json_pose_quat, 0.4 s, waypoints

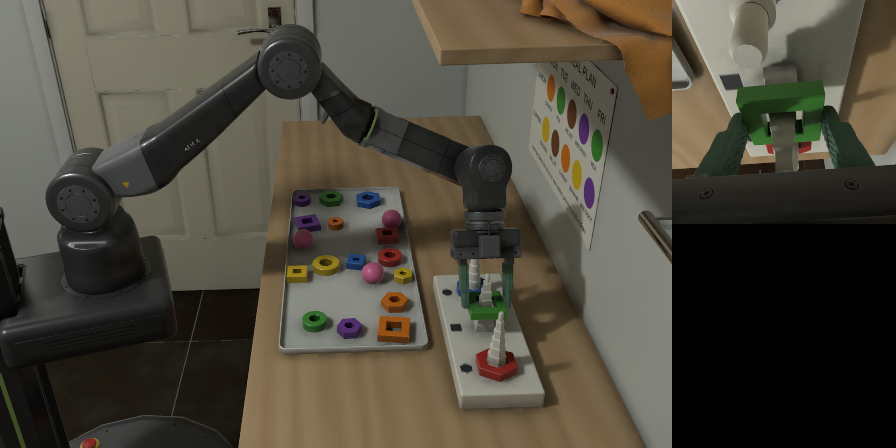R 676 -350 888, -13 -42 -90, 96 -29 0, 59. Base. Camera 154 -1232 1619, 25 83 -50, 95 -30 -3
{"arm": {"position": [0.676, -0.350, 0.888], "rotation": [0.134, 0.782, 0.582, -0.180], "gripper": 0.059}, "base": [0.000, 0.000, 0.000]}

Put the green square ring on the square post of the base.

{"arm": {"position": [0.675, -0.349, 0.853], "rotation": [0.135, 0.782, 0.582, -0.179], "gripper": 0.046}}
